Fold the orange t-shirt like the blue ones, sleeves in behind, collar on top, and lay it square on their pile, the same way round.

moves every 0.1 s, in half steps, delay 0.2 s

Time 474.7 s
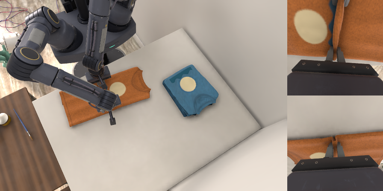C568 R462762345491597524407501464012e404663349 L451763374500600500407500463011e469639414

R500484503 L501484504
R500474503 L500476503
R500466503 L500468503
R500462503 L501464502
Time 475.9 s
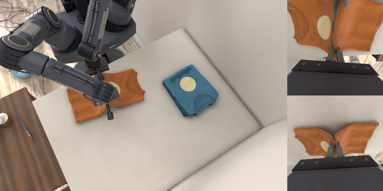C568 R462742346491597523407500464008e399654354 L451742375500600500407500464008e474629425

R500458503 L500458503
R500458503 L500458503
R500460503 L500458503
R500458503 L501458502
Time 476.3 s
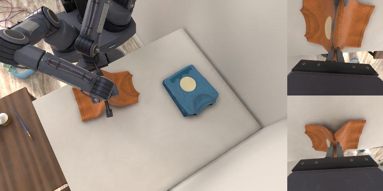C568 R462732346491597523407500464008e398650357 L451733375500600500407500464008e476626431

R500460503 L501460502
R501460502 L500462503
R501460502501500502500 L500462503
R500460503 L500462503
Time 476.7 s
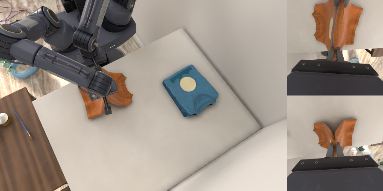C568 R462724346491597524407500464008e397647359 L451724374500600500407500464008e479624435

R500464503 L500464503
R500464503 L500462503
R501464502 L501464502
R501464502 L500464500
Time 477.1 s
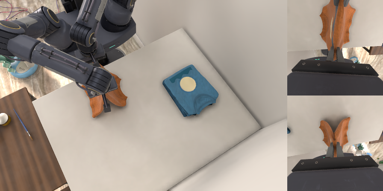C568 R462716346490597524407500464008e396644361 L451716375500600500407500463008e480623438

R500464503 L500464503
R500464503 L500464503
R500466503 L500468503
R501468502 L498468501
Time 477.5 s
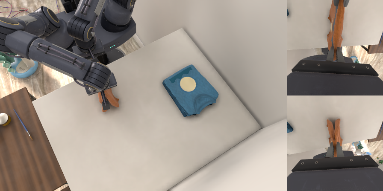C568 R462708346490597524407500464008e396642363 L451708374500600500407500463008e481622441

R500470503 L500470503
R500472503 L500474503
R500478503 L500480503
R500482503 L500482503
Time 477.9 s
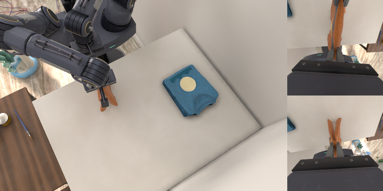C568 R462701346490597524407500464008e396641364 L451702374500600500407500463008e482621443

R501488502 L501486502
R501492502 L501490502
R500496503
hold
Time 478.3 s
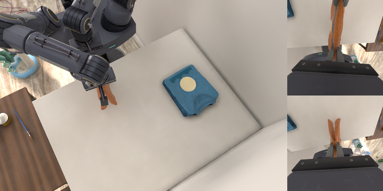C568 R462698346490597524407500464008e397640365 L451699374500600500407500464008e482621444

hold
hold
hold
hold
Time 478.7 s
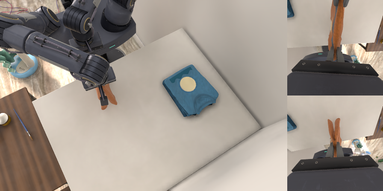C568 R462698346490597524407500464008e397640365 L451698374500600500407500464008e483621444

hold
hold
hold
hold
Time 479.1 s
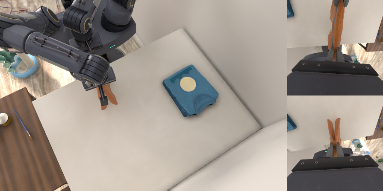C568 R462698346490597524407500464008e397640365 L451698374500600500407500464008e483621444

hold
hold
hold
hold
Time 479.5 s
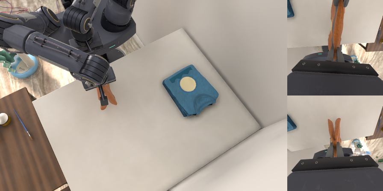C568 R462698346490597524407500464008e397640365 L451698374500600500407500464008e483621444

hold
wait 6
R504496502499502498500 L505498504500502500500
R507496502500504497500 L511496504502506499500
R511494501500508497500 L519494505500508497500
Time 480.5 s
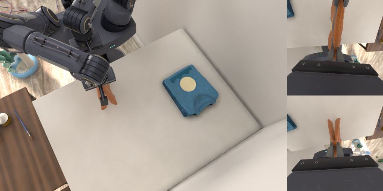C568 R462698346490597524407500464008e397640365 L451698374500600500407500464008e483621444

R516494501502510496500 L526494505499508496500
R521492501501512494500 L533494507501510494500
R524492502501512494500 L538492506502514493500
R530492502501514494500 L545490506502516493500
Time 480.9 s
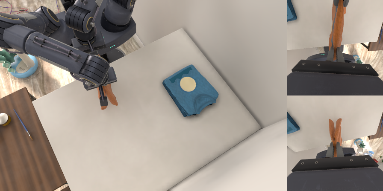C568 R464697345494597525405502469008e397640365 L455698375502600500405502468008e484620445

R534490502501518492500 L552490505501518492500
R537488502501522489500 L559490505501520492500
R538488501501522489500 L562490505503522490500
R543490500501522489500 L566490504501522489500
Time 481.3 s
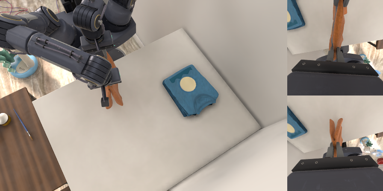C568 R470696345501596526402507479008e399641365 L464696376507600501402507479008e487620447

R544492502501522489500 L566492504500522487500
R547492502499522486500 L568492503499522486500
R545492503496520485500 L568492500499520486500
R544492502496518485500 L566492500496518485500
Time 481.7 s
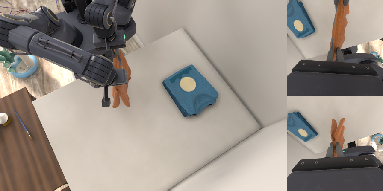C568 R479694345514596526401515496008e401641364 L478694376515599500401515495008e492620449

R546492500496520485500 L567492499496520485500
R544494502496520485500 L567492499496520485500
R544492502496520485500 L569492498496520485500
R544492502496518485500 L566494497496520485500
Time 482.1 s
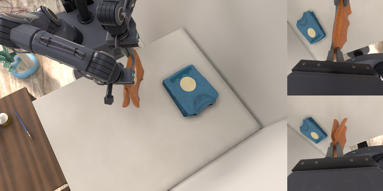C568 R489693345527594521404526510008e402641365 L493693375525597495404525510008e495620453

R546494500496518485500 L565494496498518484500
R546496500498520484500 L565494496498518484500
R546494500498520484500 L566496494496520485500
R546494500496520485500 L566496494496520485500
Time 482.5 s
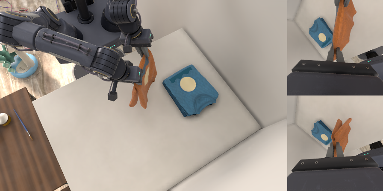C568 R499691345539591514409536522008e403640366 L508692374534593489409536522008e499620457

R547496499496520485500 L565496493496520485500
R546498497496518485500 L562496493496518485500
R546498497495518486500 L564498491496518485500
R547498499493516488500 L563498490495516486500
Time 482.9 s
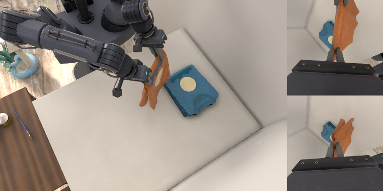C568 R509691344551586505418546534008e406639368 L522691372541589481418546534008e502620460

R547498499491516489500 L563498490491516489500
R547496499490514487500 L563498490490516487500
R549496498490514487500 L563498490490514487500
R548500496491514489500 L561498488491514489500
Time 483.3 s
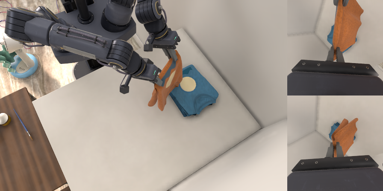C568 R520691343558581495427555542007e411639370 L536691370547584472427554542008e504620462

R548498496491516489500 L563498487491514489500
R548498496490516487500 L563498487490514487500
R549498495490514487500 L560498487490514487500
R548498493491514489500 L559498485490516487500
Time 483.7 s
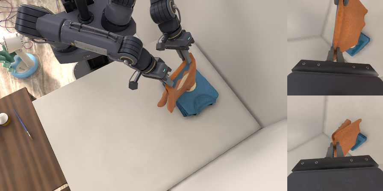C568 R531691342563576483437563545007e418639373 L550691367550578462437563545008e506621463

R547500492491516489500 L559498482491516489500
R544500492490516487500 L557498482491514489500
R545498490490514487500 L555498480490514487500
R544498489491514489500 L553498480490514487500
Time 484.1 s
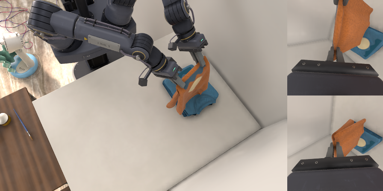C568 R542691341567569472447571547007e427640378 L563692363551571451448571547008e509622461

R545498486490514487500 L554500479490514490500
R542500486490512490500 L553500477490512490500
R543500484491510492500 L551500474490510490500
R543504480490510493500 L548502471491510492500
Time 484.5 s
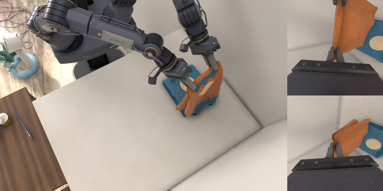C568 R552691338569560460459578547007e437643383 L576692359551563441458578547008e513624457

R539506478490510493500 L548506471490508493500
R538506481491508492500 L545506473490508493500
R533506480491506492500 L536504475492508493500
R527504482492506493500 L531504478492506493500
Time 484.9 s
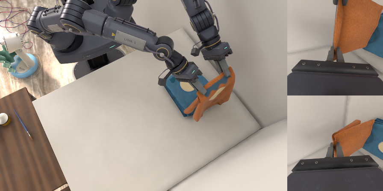C568 R562693334568554451466583544007e448650387 L587693352550556433466583544008e521628453

R522504486494506495500 L525504481494506495500
R517504487495506496500 L519504483495504496500
R514504489495504496500 L517502487495504496500
R510500490 L511500489
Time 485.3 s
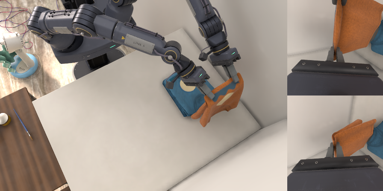C568 R569694330568548445472587541007e455658389 L595695347548550428472587541008e529634451

R505500494498502497500 L508500494498502497500
hold
L498498501499500498500
hold
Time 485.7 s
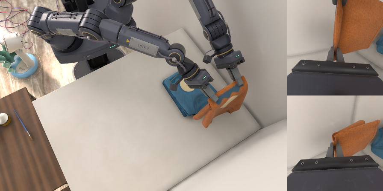C568 R572695327568546443474588540007e458663389 L599696344548547426474588540008e533637450

hold
R497498500
hold
L496496501
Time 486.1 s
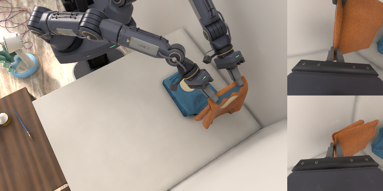C568 R572695328568545442475588539007e459663389 L599696344548547426475588539008e533637450

L494496499
hold
hold
hold
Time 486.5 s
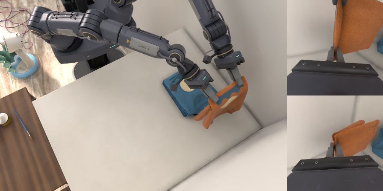C568 R572695327568545442475588539007e459663389 L598696344548547426475588539008e533637450

hold
hold
hold
hold
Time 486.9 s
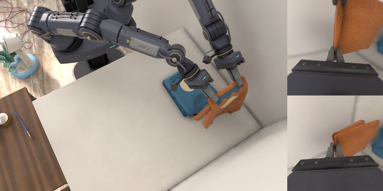C568 R572695327568545442475588539007e459663389 L598696344548547426475588539008e532637450

hold
hold
hold
hold
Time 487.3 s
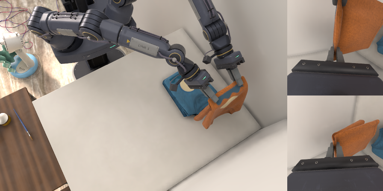C568 R572695327568545442475588539007e459663389 L598696344548547426475588539008e532637450

R497502502 L496502501
R497508502 L496508501
R495516504 L496516501
R494520502 L495520504
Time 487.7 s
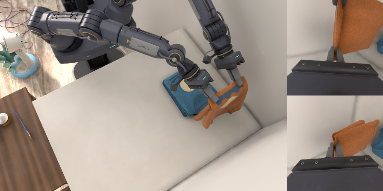C568 R572696327568545442475588539007e459663389 L598696344548547426475588539008e532637449

R494526505 L495526506
R492528509 L493528508
R490530513 L490530510
R487528515500500500500 L487528515500500500500
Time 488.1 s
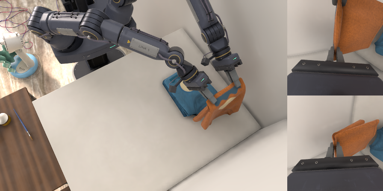C568 R572700328568545442475588539007e459663390 L598701345548547426475588539008e532637447

R483526521501500502500 L483526521
R479524526 L481524527503500500500
R479522531 L479522529
R479522531501500502500 L479520531
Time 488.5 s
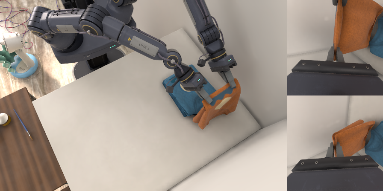C568 R570707331568546443474588540007e459661393 L596708348548547426474588539008e530636445

R479522529 L478522530501500502500
R478524527503502500500 L479522529
R479524529 L481524527503500500500
R479524529501500502500 L481522527503500500500
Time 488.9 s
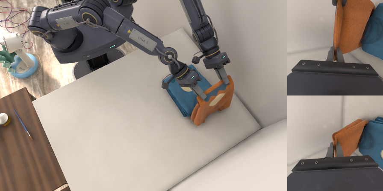C568 R566712337568547443474588540007e460656401 L592713354547548426474587541008e527634446

R481524527 L479522526
R479522526503500500500 L479522526501500502500
R479524529504500502500 L481524527
R479524529 L481524527503500500500
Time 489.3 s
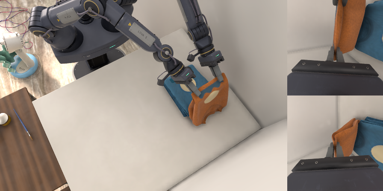C568 R562718343567548443473587542007e461655410 L588718360547550427473587542008e525633446

R479524526501500502500 L481524527
R481524525 L481522525503500500500
R481524525501500502500 L481522525
R481524527 L479524526501500502500
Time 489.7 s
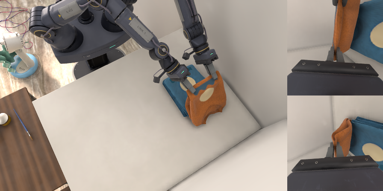C568 R559723349567550444472586543007e462656420 L585724365546552428472586543007e525633446

R481524527503500500500 L482524526501500502500
R483522523503502500500 L484522525503500500500e511504504
R485518519 L485518519e510504503
R488514517501500502500 L488516517501500502500e504504499
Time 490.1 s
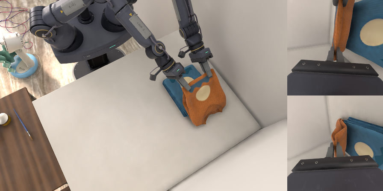C568 R555729354566551445471585544007e464659430 L581729371546553429471585544007e525633445

R487512513 L490512513
R492506509 L490506507
L494502505
L497498502
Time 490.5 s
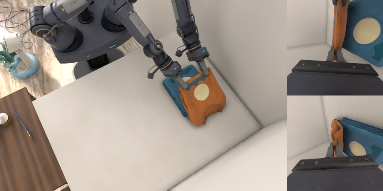C568 R553733357565552445471584546007e465661435 L579733374545554429470584545007e526634446

hold
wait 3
R496498501
R494498499
hold
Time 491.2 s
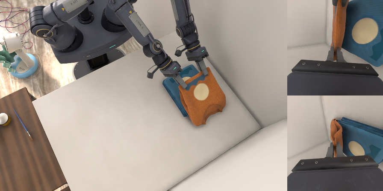C568 R553733358565553445470584545007e465661436 L578734375545554429470584545007e526634446

hold
hold
hold
Le509502508
Le520506523
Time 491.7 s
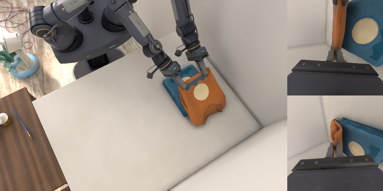C568 R552733358565553445470584546007e465661436 L578734375545554429470584545007e526634446

L498498501e527508532
Le530510535
Le528512536
Le526514533
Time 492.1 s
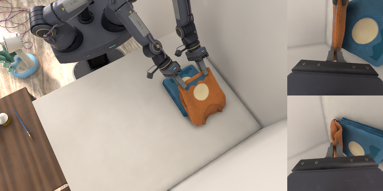C568 R552733358565553446470584546007e465661436 L579734375545554429470584545007e529634450

Le526514533
Le526516533
Le526518531
Le525518529
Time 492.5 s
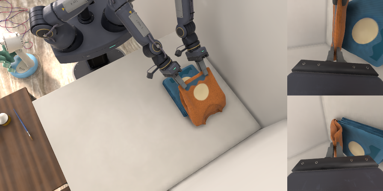C568 R552733358565552445470584545007e465661436 L579734375546554429470584545007e535637457

Le525520529
Le524522532
Le523522530
Le523524530
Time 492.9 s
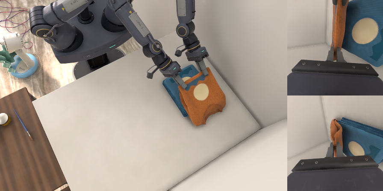C568 R552733358565553446470584546007e465661436 L579734375545554429470584545007e540640464

Le524524527
hold
hold
hold
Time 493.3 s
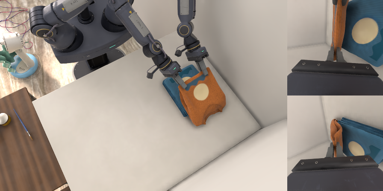C568 R552733358565553445470584546007e465661436 L579734375545554429470584545007e544645470

Re497494490
R497498502
R495500504 L495500504
R493502508 L493502508
